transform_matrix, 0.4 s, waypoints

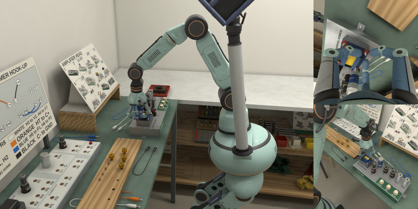R 418 100 953, 0 0 -100, 100 7 0, 22, tips 0 -19 132, 17 9 132, -17 9 133. Base. Camera -87 1375 1668, 27 -86 -42, -96 -29 -1
matrix: -0.069 0.998 0.000 0.418 0.998 0.069 0.005 0.100 0.005 0.000 -1.000 0.953; gripper: 0.022; thumb: 0.000 -0.019 0.132; index: 0.017 0.009 0.132; middle: -0.017 0.009 0.133
base: 0.000 0.000 0.000

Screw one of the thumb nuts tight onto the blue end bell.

matrix: -0.069 0.998 0.000 0.418 0.998 0.069 0.005 0.100 0.005 0.000 -1.000 0.958; middle: -0.017 0.010 0.133
